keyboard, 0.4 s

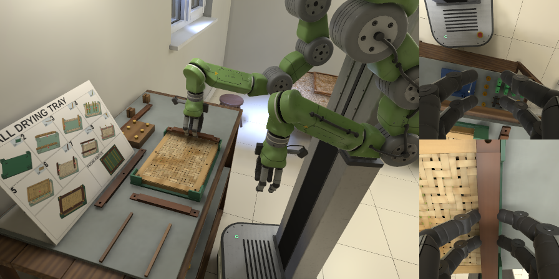R -9 596 921, 1 100 1, 25 -1 97, 17, tips 19 -16 146, 18 17 146, -18 16 146, -18 -17 146. L 214 542 594, 0 100 0, -7 0 -100, 27, tips 18 21 146, 18 -21 146, -18 -22 146, -18 22 146. Base. Camera 665, 5 56 83, 100 -10 0

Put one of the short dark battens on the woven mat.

R> d1 f10 k1 q1 j1 x15 thumb 0 -2 1 index 0 1 1 middle 0 2 1 ring 0 -1 1
